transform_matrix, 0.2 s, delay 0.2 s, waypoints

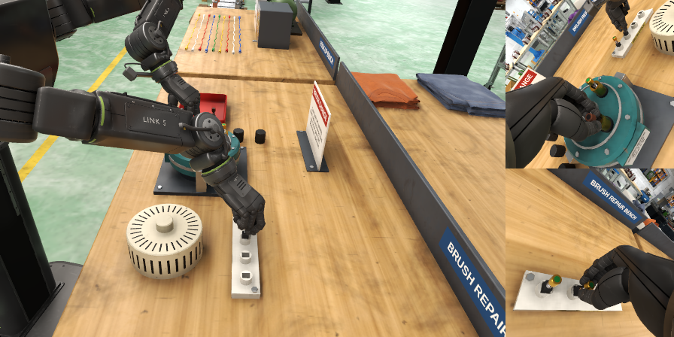R 652 -125 936, 0 0 -100, 96 -27 0, 5, tips 12 31 104, 19 47 105, 5 49 104, -8 34 53, -18 33 48. L 450 102 1007, 0 0 -100, -98 17 0, 5, tips 13 -30 104, 20 -47 106, 5 -48 105, -8 -34 54, -18 -33 49. Base. Camera 731 -655 1435, -12 82 -56, 98 19 7
right matrix: 0.269 0.963 0.000 0.652 0.963 -0.269 0.003 -0.125 0.003 -0.001 -1.000 0.936; gripper: 0.005; thumb: 0.012 0.031 0.104; index: 0.019 0.047 0.105; middle: 0.005 0.049 0.104; ring: -0.008 0.034 0.053; little: -0.018 0.033 0.048
left matrix: -0.175 -0.985 -0.001 0.450 -0.985 0.175 0.001 0.102 -0.001 0.001 -1.000 1.007; gripper: 0.005; thumb: 0.013 -0.030 0.104; index: 0.020 -0.047 0.106; middle: 0.005 -0.048 0.105; ring: -0.008 -0.034 0.054; little: -0.018 -0.033 0.049
base: 0.000 0.000 0.000

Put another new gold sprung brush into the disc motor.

right matrix: 0.263 0.965 -0.004 0.652 0.965 -0.263 0.002 -0.125 0.001 -0.004 -1.000 0.966; gripper: 0.002; thumb: 0.013 0.033 0.103; index: 0.019 0.046 0.104; middle: 0.005 0.049 0.105; ring: -0.008 0.034 0.051; little: -0.018 0.033 0.047
left matrix: -0.175 -0.985 -0.001 0.450 -0.985 0.175 0.002 0.102 -0.002 0.001 -1.000 1.037; gripper: 0.000; thumb: 0.013 -0.034 0.103; index: 0.019 -0.044 0.105; middle: 0.005 -0.045 0.104; ring: -0.008 -0.034 0.052; little: -0.018 -0.034 0.047
